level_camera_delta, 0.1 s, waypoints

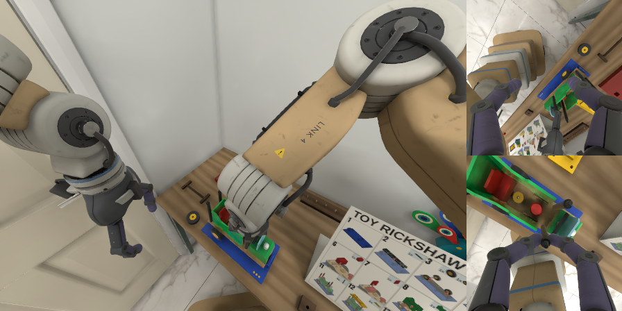R 43 466 194, 6 98 21, 99 -3 -13, 5, tips 0 -10 144, 0 12 145. L -182 318 146, 1 100 1, -4 -1 100, 65, tips 0 42 146, 0 -40 147. Base. Head -7 41. Camera 1414, 0 66 75, 100 0 0

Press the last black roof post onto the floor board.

R500504500500500501495t500528482i500456467 L501500500500500500499t500500500i500500500 B500500500 E495501
